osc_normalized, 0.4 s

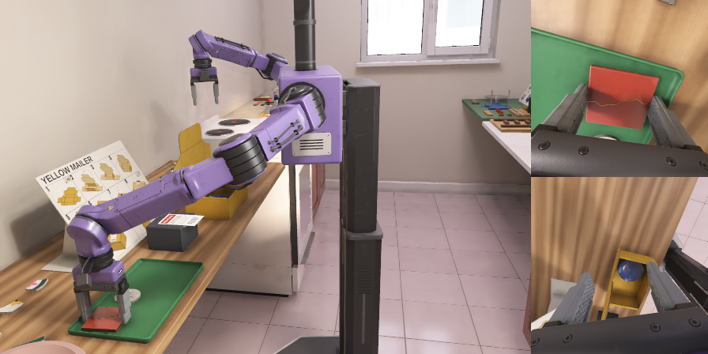R 409 -331 1192, 0 0 -100, -97 -23 0, 70. L 517 546 860, 0 0 -100, 99 -11 0, 79. Base. Camera 110 1423 1439, 5 -95 -30, -100 -4 -5

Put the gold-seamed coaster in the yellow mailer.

[0.000, 0.000, 0.000, 0.000, 0.000, 0.000, -0.49, 0.001, -0.001, 0.236, 0.000, 0.000, 0.000, -0.44, 0.000, 0.000, 0.000]
